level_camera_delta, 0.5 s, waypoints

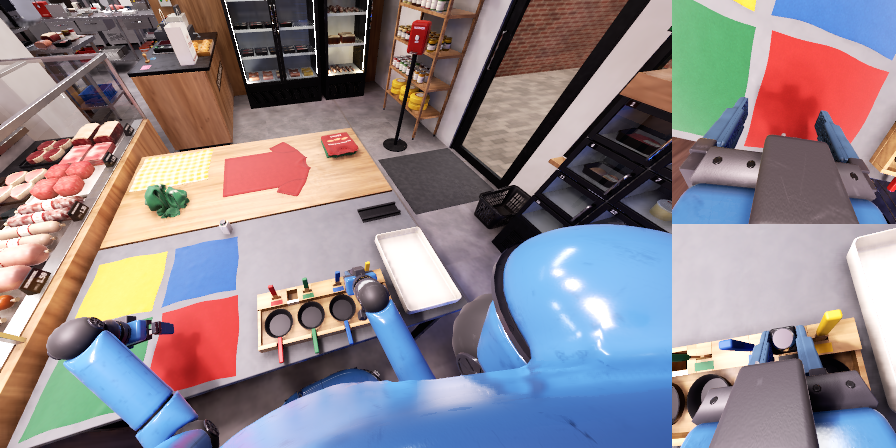R 60 712 365, -15 74 66, 97 0 23, 33. L -536 702 166, -10 97 24, 93 0 37, 94. Base. Camera 820, 0 77 64, 100 0 0

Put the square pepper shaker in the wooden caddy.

R500512500500501500468 L499500500499500500500 B500500500
